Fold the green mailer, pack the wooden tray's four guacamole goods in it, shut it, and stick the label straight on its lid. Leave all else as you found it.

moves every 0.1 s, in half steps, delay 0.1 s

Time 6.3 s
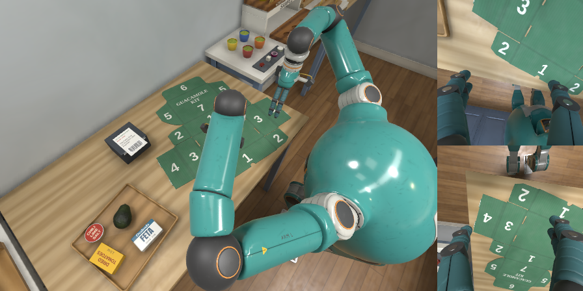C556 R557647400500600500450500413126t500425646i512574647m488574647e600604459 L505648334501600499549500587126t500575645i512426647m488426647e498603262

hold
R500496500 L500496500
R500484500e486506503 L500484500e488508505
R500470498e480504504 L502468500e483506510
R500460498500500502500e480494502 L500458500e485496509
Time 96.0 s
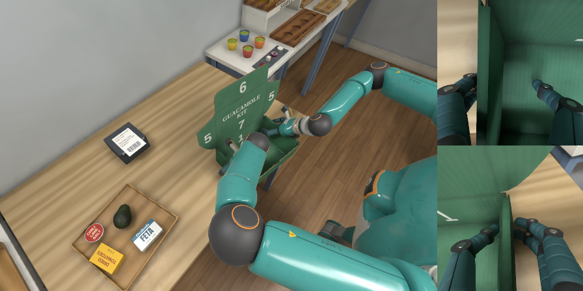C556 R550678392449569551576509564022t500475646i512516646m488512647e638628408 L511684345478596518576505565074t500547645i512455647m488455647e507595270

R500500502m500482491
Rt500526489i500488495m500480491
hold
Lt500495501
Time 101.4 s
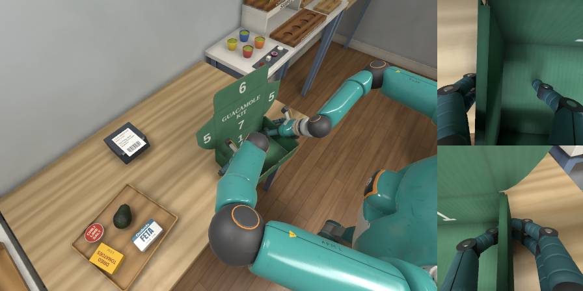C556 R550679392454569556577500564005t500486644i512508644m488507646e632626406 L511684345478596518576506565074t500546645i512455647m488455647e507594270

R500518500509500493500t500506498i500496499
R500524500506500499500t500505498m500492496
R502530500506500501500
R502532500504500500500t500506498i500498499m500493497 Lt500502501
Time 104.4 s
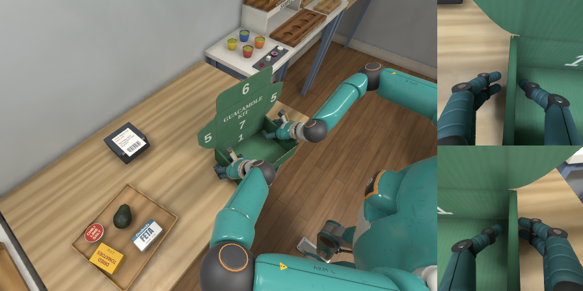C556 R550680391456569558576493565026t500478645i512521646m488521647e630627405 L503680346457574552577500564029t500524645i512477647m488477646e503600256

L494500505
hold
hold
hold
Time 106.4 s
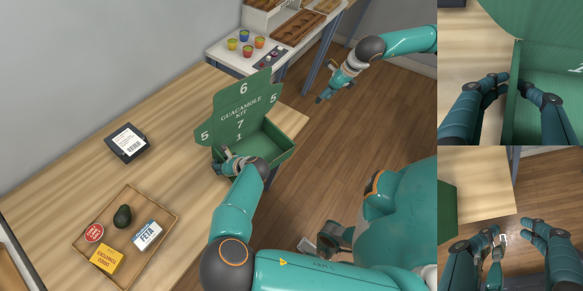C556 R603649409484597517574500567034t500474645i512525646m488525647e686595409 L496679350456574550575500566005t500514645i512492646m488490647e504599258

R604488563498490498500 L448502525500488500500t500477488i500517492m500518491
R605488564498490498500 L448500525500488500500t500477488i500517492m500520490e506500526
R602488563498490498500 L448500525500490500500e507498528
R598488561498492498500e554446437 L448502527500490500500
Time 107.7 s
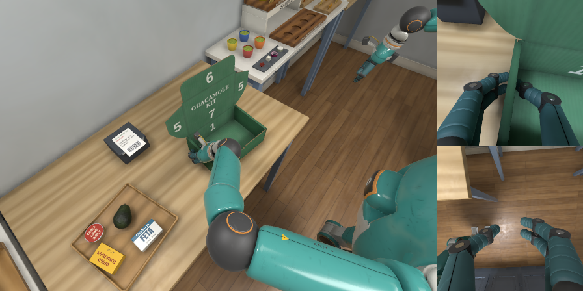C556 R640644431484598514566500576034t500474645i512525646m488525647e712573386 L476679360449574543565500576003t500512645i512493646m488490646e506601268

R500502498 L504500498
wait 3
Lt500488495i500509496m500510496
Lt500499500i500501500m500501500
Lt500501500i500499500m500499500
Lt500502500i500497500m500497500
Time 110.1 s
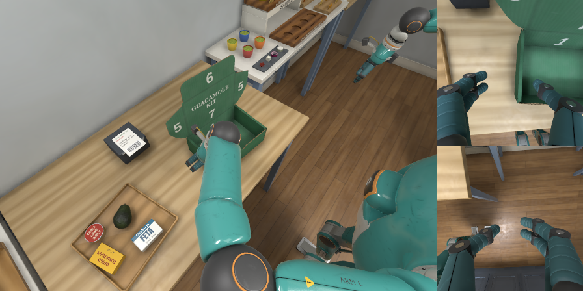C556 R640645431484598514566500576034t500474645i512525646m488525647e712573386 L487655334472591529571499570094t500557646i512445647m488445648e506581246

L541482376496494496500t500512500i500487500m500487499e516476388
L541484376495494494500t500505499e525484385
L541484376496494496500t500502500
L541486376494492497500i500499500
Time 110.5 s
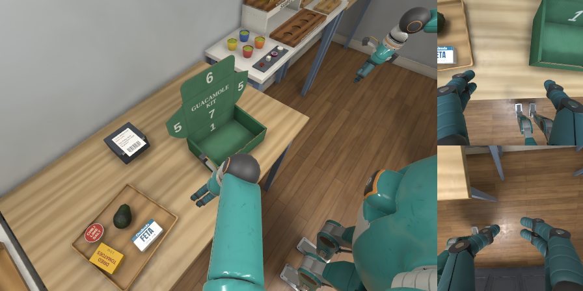C556 R640645431485598513566500576034t500474645i512525646m488525647e712573386 L496651307473593526569499573119t500568646i512432647m488433647e511578220

L534482390496494496500m500499500
L528488413496496496500
L519492444498496498500
L508498475
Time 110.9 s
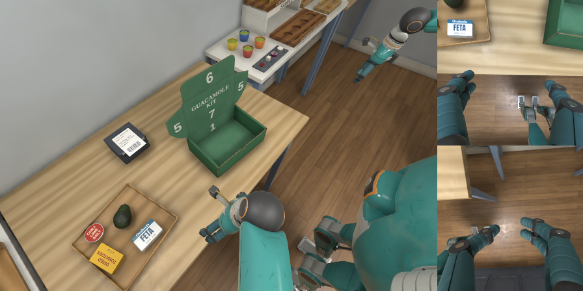C556 R640645431484598514566500576034t500474645i512525646m488525647e712573386 L503648289474594523566500575120t500569646i512432647m488432647e519580202

hold
hold
hold
B502501500
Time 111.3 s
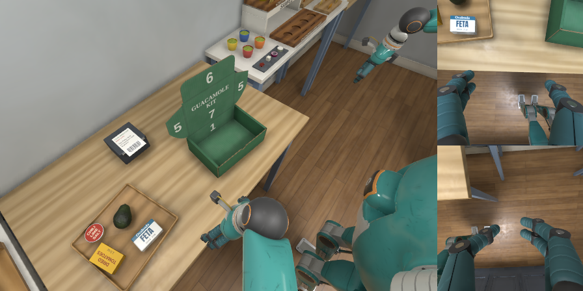C556 R640645431485598514566500576034t500474645i512525646m488525647e712573386 L503648288474594523566500575120t500569646i512432647m488432647e519580201

B506505500
B513511501
B520517501
B526522501
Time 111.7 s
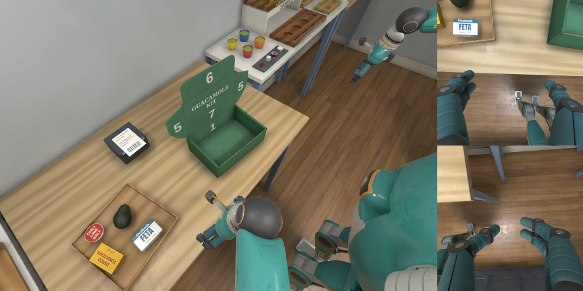C556 R633645431484598514565500576034t500474645i512525646m488525647e705573387 L497648288474594523565500576120t500569646i512432647m488432647e513580201

L496502500 B531526501
B536530501
B539533502
B542535502
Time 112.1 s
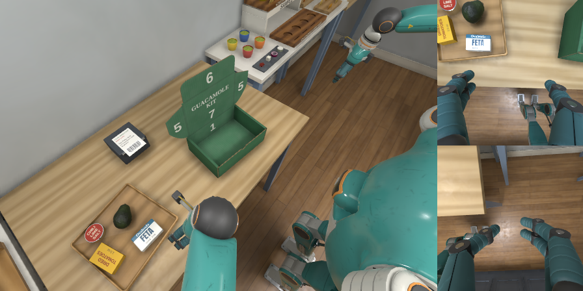C556 R613645432484598514565500576034t500474645i512525646m488525647e685573387 L477648288474594523565500576120t500569646i512432647m488432647e493580201

B543535502
B543535501
B541535501
B539533501
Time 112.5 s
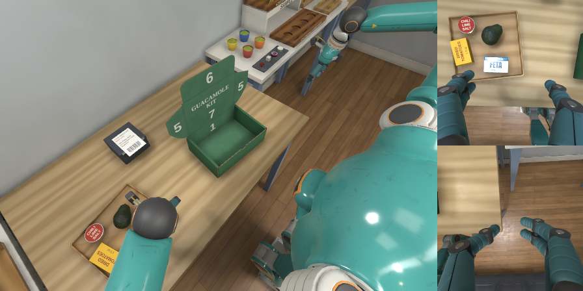C556 R587645432484598513565500576034t500474645i512525646m488525647e660573388 L452648288474594522565500576120t500569646i512432647m488432647e469580201

B536530502
B532526502
B526522501
B521518500
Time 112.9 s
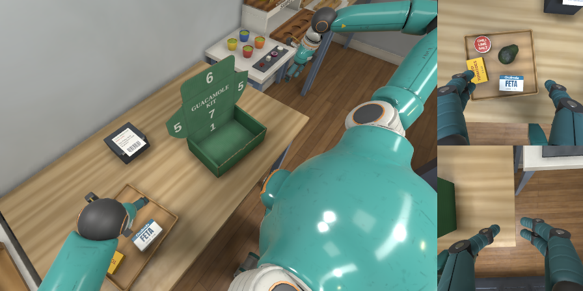C556 R568645432485598513564500576034t500474645i512525646m488525647e641573389 L433649287474594522565500576120t500569646i512432647m488432647e451580201

B514512500
B507506501
hold
hold
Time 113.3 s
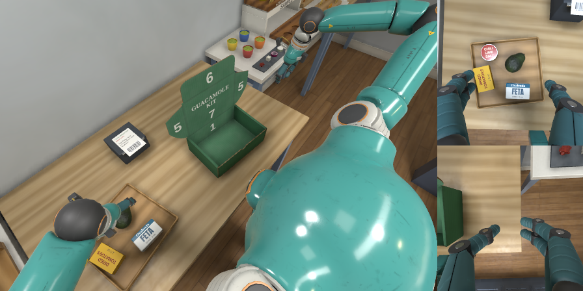C556 R562645432484598513564500577034t500474645i512525646m488525647e636573389 L428648287474594522564500577120t500569646i512432647m488432647e446580201

hold
hold
hold
L482510500497494494500t500491500i500508500m500508500
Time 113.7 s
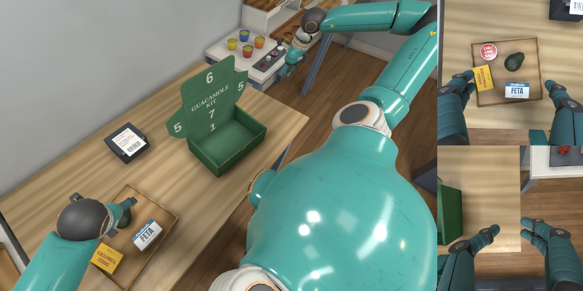C556 R563645432484598513564500577034t500474645i512525646m488525647e636573389 L428648287474594522564500577120t500569646i512432647m488432647e446580201

L460520500495486486500t500488500i500511500m500512500
L436534502490478479500t500489500i500511500m500512500
L420544502488472475500t500493500i500511500m500511500
L412548502485470473500t500496500i500511500m500512500
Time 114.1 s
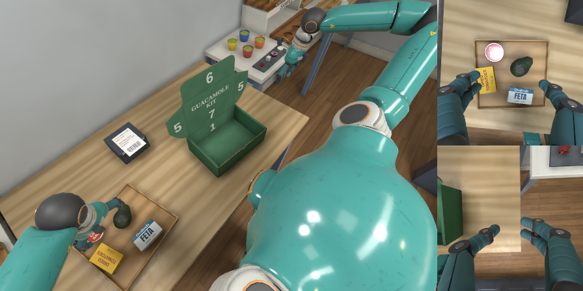C556 R563645432484598513564500577034t500474645i512525646m488525647e636573389 L416655287485598513552497586095t500557646i512445647m488445647e441580209

L414546502484470475500t500496500i500509500m500505500
L430536501486476481500t500495500i500504500m500505500
L450526501489482487500t500493500i500503500
L474512498t500497500i500505500m500506500
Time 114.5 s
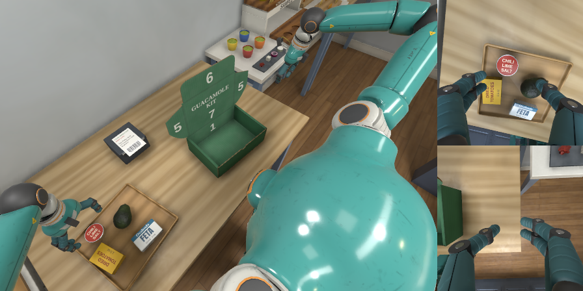C556 R563645432484598513564500577034t500474645i512525646m488525647e636573389 L401663287500600501535499594082t500551646i512452647m488452647e434584223

L492504499t500500499i500501500m500502500
L500500500500500500500t500500499i500501500m500501500
Lt500489500i500507500m500507500
Lt500497500i500499500m500499500
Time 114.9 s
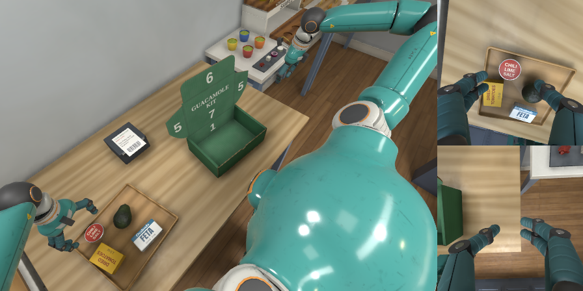C556 R563645432484598513564500577034t500474645i512525646m488525647e636573389 L400664287500600500534500594075t500548645i512456647m488456647e434584224

L500502500m500498500
L498520498e499498506
L498542498t500502500
L498552502
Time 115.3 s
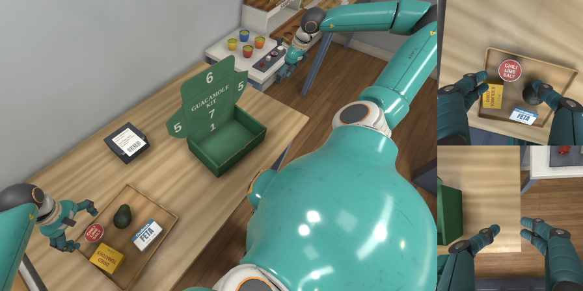C556 R563644432484598514564500577034t500474645i512525646m488525647e636573389 L400668286500600500534500594075t500547645i512454647m488454647e433585225

L498554500m500499500
L498542500
L500534500
L500532500
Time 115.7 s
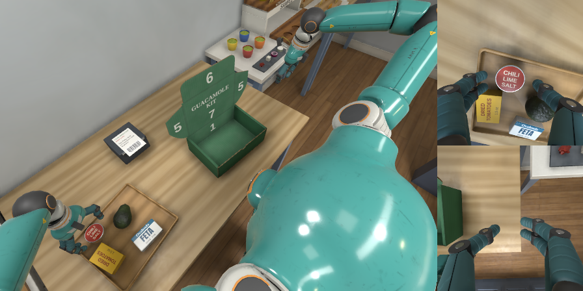C556 R563645432484598513564500577034t500474645i512525646m488525647e636573389 L400677286500600500534500594076t500547646i512454647m488454647e432588227

L500530500
L500518500
hold
hold
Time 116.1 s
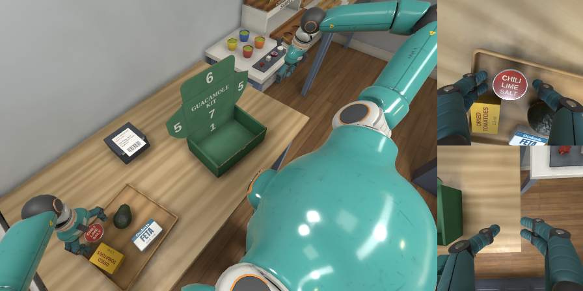C556 R563645432484598513564500577034t500474645i512525646m488525647e636573389 L400682286500600500534500594076t500547646i512454647m488454647e431590228

hold
hold
L500498500
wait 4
Lt500496500i500504500m500504500
Lt500495500m500505500
Li500504500
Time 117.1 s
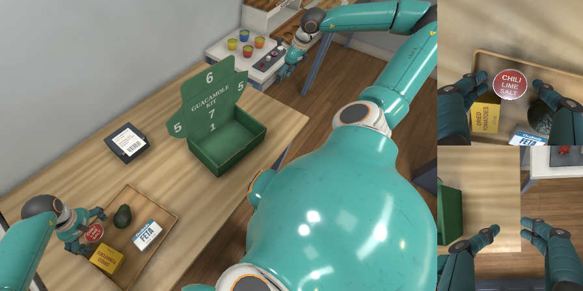C556 R563645432484598513564500577034t500474645i512525646m488525647e636573389 L400682286500600500534500594075t500547646i512454647m488454647e431590228

Lt500496500i500505500m500505500
Lt500496500i500505500m500505500
Lt500495500i500505500m500505500
Lt500495500i500505500m500505500
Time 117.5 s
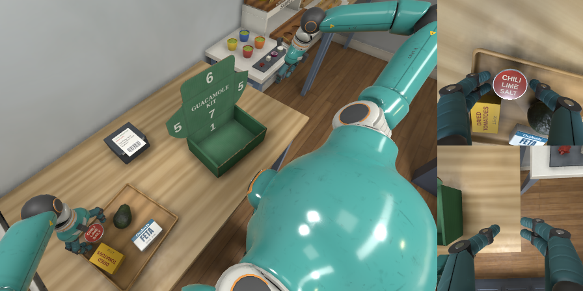C556 R563645432484598513564500577034t500474645i512525646m488525647e636573389 L400682286500600500534500594063t500541646i512461647m488461647e431590228

Lt500495500i500505500m500505500
Lt500495500i500505500m500505500
Lt500495500i500505500m500505500
Lt500500499i500505500m500501500
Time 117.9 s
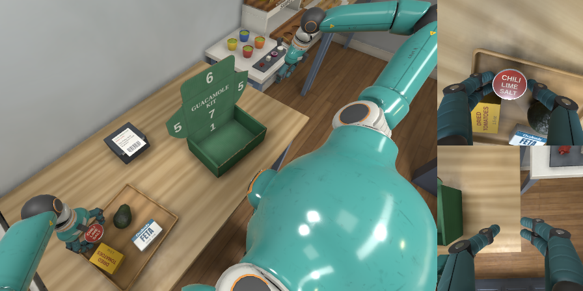C556 R563645432484598513564500577034t500474645i512525646m488525647e636573389 L400682286500600500534500594052t500536646i512467647m488466647e431590228

Lt500498499i500502499m500502499
Lt500494499i500504499m500504499
Lt500492499i500503499
hold
Lt500494499i500504499
Lm500504499
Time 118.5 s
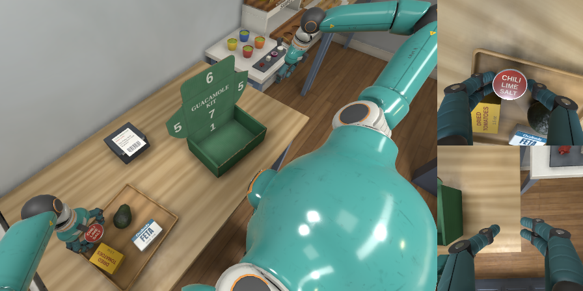C556 R563645432484598513564500577034t500474645i512525646m488525647e636573389 L400682286500600500534500594051t500535645i512467646m488466646e431590228

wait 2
Lt500497500i500502500m500502500
Lt500499500i500500501m500500501
Lt500502500i500498500m500498500
Lt500503500i500497500m500497500
Lt500504500i500496500m500496500
Lt500508500i500492500m500492500
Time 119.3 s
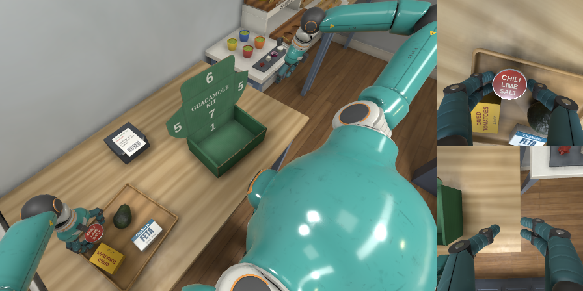C556 R563645432484598513564500577034t500474645i512525646m488525647e636573389 L400682286500600500534500594056t500537645i512465647m488464647e431590228

Lt500510500i500489500m500490500
hold
hold
hold
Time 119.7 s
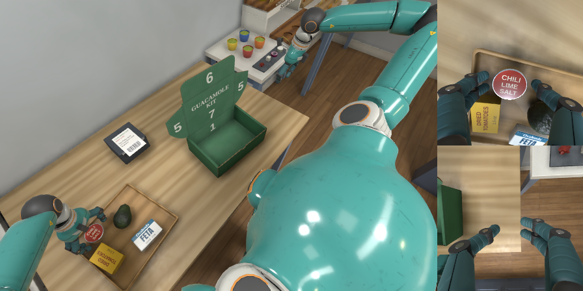C556 R563645432484598513564500577034t500474645i512525646m488525647e636573389 L400682286500600500534500594075t500547646i512454647m488454647e431590228

L500490500
L500470500
L498454500
L500446500
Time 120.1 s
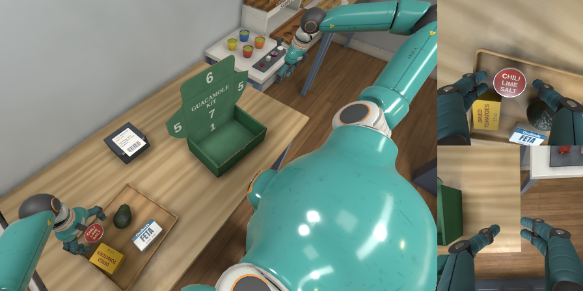C556 R563645432484598513564500577034t500474645i512525646m488525647e636573389 L399678286500600500534500594077t500548645i512453647m488453647e432588226

L500448500
L498450500
L498464498
L500484500
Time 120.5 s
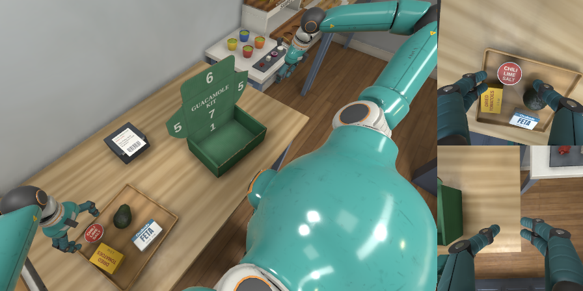C556 R563645432484598513564500577034t500474645i512525646m488525647e636573389 L399667287500600500534500594077t500548645i512453647m488453647e434585224

hold
L500500500
hold
L500498500500510500500
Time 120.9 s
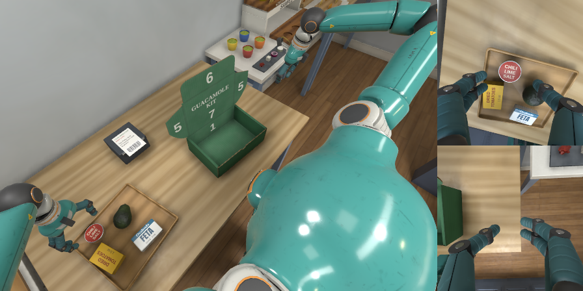C556 R563645432484598513564500577034t500474645i512525646m488525647e636573389 L399666286500600500534500594077t500548645i512453647m488453647e434585224

L500494500500528500500e500494502
L500492500500540500500
L500490500500546502500
L500492500500536502500
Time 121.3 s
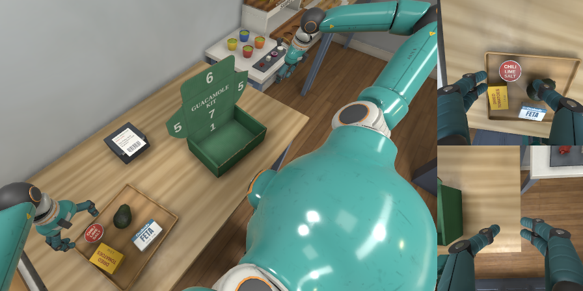C556 R563645432484598513564500577034t500474645i512525646m488525647e636573389 L399664286500600500558500582077t500548645i512453647m488453647e434584224

L502498500500516500500
hold
L500500500
hold
L500514500
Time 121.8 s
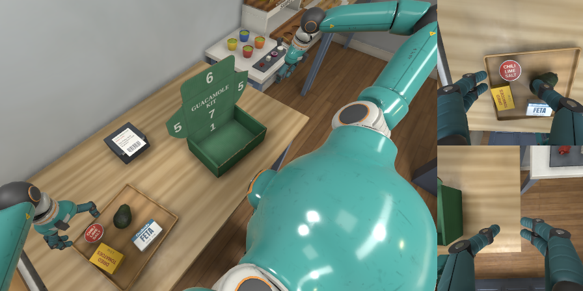C556 R563645432484598513564500577034t500474645i512525646m488525647e636573389 L399664286500600500563500577077t500548645i512453647m488453647e434584224

L500536500
L500552500
L500552500
L500548502
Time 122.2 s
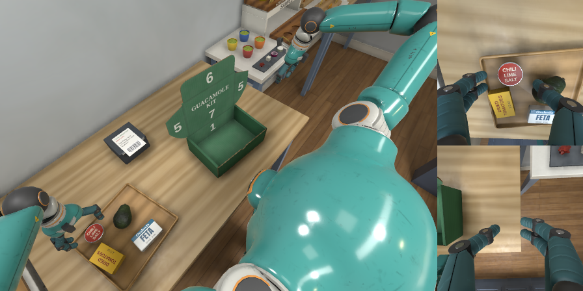C556 R563645432484598513564500577034t500474645i512525646m488525647e636573389 L400672286500600500563500577077t500548645i512453647m488453647e433587225

L500540502
L500534500
L500532500e497508508
L500526500500502500500e497504510
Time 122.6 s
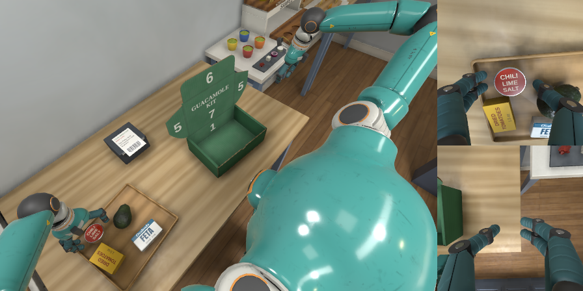C556 R563645432484598513564500577034t500474645i512525646m488525647e636573389 L399681286500600500563500577077t500548645i512453647m488453647e432591227

hold
hold
hold
hold
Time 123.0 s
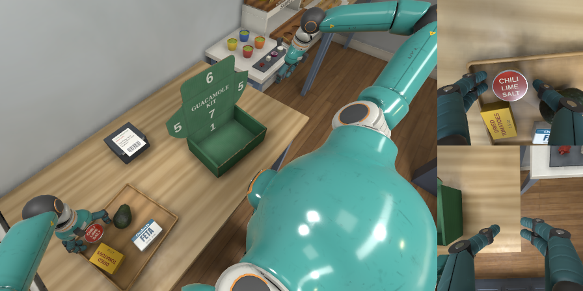C556 R563645432484598513564500577034t500474645i512525646m488525647e636573389 L399683287500600500564500577077t500548645i512453647m488453647e431591228

hold
Lt500495500i500504500m500504500
Lm500505500
Lt500495500i500505500m500505500
Lt500495500i500505500m500505500
Lt500496500i500505500m500505500
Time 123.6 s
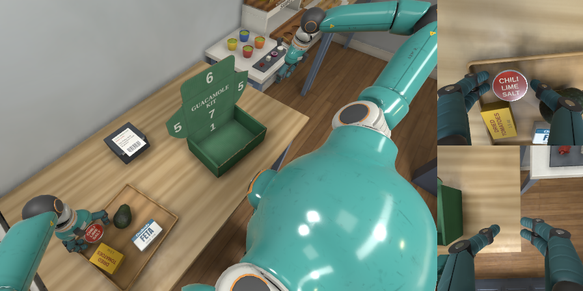C556 R563645432484598513564500577034t500474645i512525646m488525647e636573389 L399683287500600500564500577067t500542645i512458647m488458647e431591228

Lt500495500i500505500m500505500
Lt500495500i500505500m500505500
Lt500495500i500505500m500505500
Lt500495500i500505500m500505500
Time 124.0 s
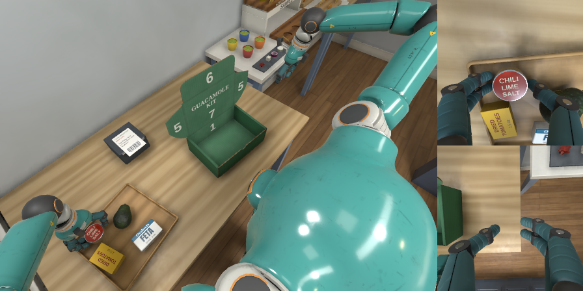C556 R563645432484598513564500577034t500474645i512525646m488525647e636573389 L399683287500600500564500577056t500537646i512464647m488464647e431591228

Lt500495500i500505500m500505500
Lt500501500i500505500m500501500
Lt500499500i500501500
Lt500495499i500503499m500503499
Lt500490498i500504499m500506499
Li500505499
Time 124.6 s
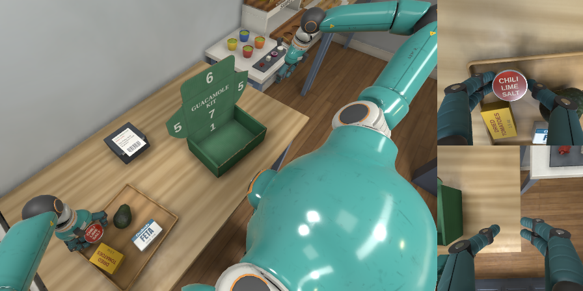C556 R563645432484598513564500577034t500474645i512525646m488525647e636573389 L399683287500600500564500577052t500535646i512467647m488465647e431591228

Li500506499m500506499
Lm500507499
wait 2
L500476500
L500450500
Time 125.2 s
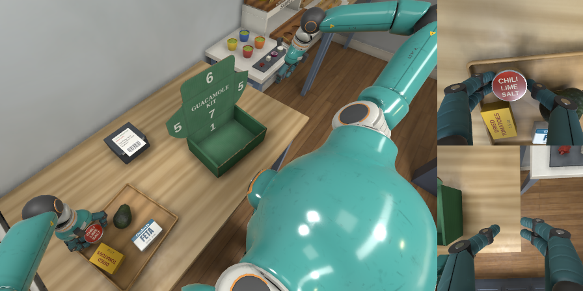C556 R563645432484598513564500577034t500474645i512525646m488525647e636573389 L399681287500600500564500577051t500534645i512467647m488466647e432590228

L500436500
L502432500
L511434507
L526446516
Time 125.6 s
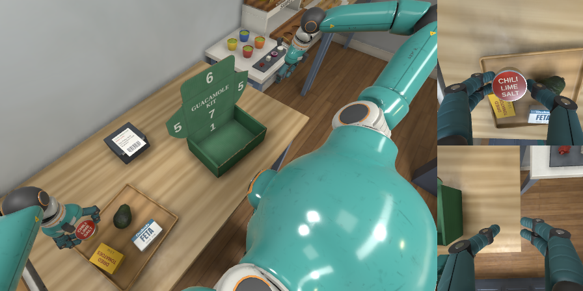C556 R563645432484598513564500577034t500474645i512525646m488525647e636573389 L400668287500600500564500577051t500534645i512467647m488466647e433586225

L558462537
L588476560500502500500e498478526
L605482570500504500500e498476538
L609482570500504498500e496478547
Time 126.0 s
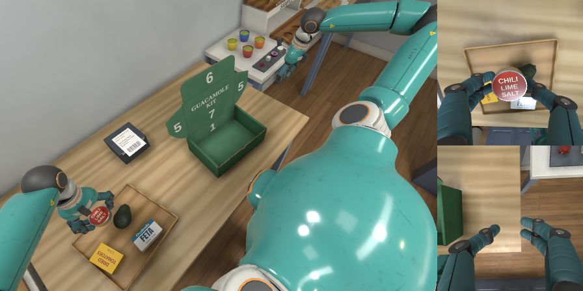C556 R563645432484598513564500577034t500474645i512525646m488525647e636573389 L414661296500600500565500576051t500534645i512467647m488466647e434582226

L611482570500504498500
L609484570500504498500
L609482572500504500500
L609482572500504500500
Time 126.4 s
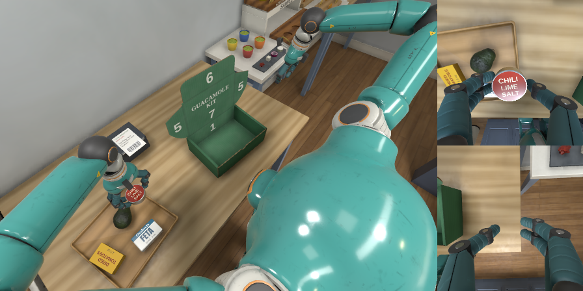C556 R563645432484598513564500577034t500474645i512525646m488525647e636573389 L441656314499600500567500574051t500534645i512467647m488466647e433577243

L607484572500504498500e513478593
L605488570e519480597
L597492567500502498500e523486592
L588496564500504498500e526492588
